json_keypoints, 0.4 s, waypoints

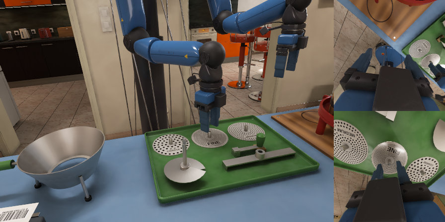R 424 -191 54, 0 0 -100, 0 -100 0, 40. L 523 106 181, 0 0 -100, 0 -100 0, 94. Base. Camera 776 -680 393, -68 60 -43, 68 73 -7
{"right": {"points": [423.9, -190.9, 174.0, 423.8, -160.7, 54.1, 423.8, -220.7, 54.0]}, "left": {"points": [523.2, 106.4, 301.4, 523.2, 49.4, 181.4, 523.2, 163.4, 181.4]}, "base": [0.0, 0.0, 0.000]}

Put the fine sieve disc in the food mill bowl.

{"right": {"points": [424.0, -190.8, 143.6, 424.1, -160.6, 23.7, 424.1, -220.6, 23.6]}, "left": {"points": [523.3, 106.3, 301.4, 523.3, 49.3, 181.4, 523.3, 163.3, 181.4]}, "base": [0.1, 0.1, 0.000]}
